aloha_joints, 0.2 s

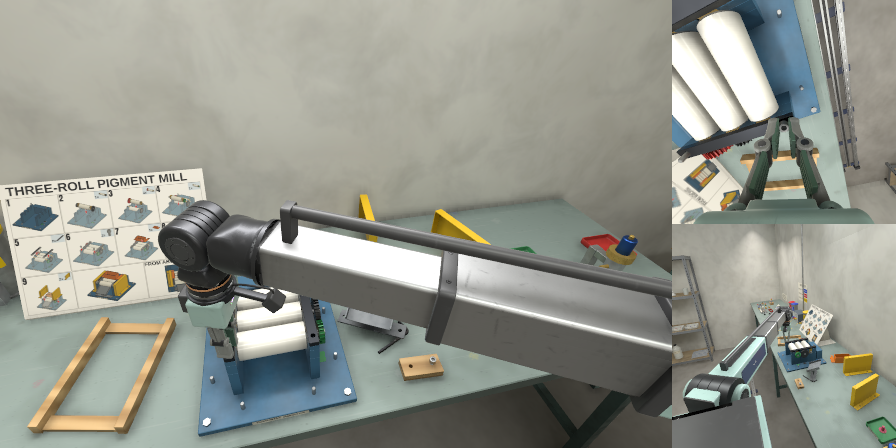R joints 30 91 179 179 0 -91 167, 758 -410 143, 0 0 -100, 30 95 0, 12. Torso joints 715. Base. Camera 666 -21 648, -19 -79 -58, -98 22 1
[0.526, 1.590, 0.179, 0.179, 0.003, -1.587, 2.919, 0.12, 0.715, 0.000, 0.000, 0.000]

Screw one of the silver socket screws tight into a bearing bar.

[0.527, 1.589, 0.179, 0.179, 0.003, -1.588, 2.508, 0.28, 0.715, 0.000, 0.000, 0.000]
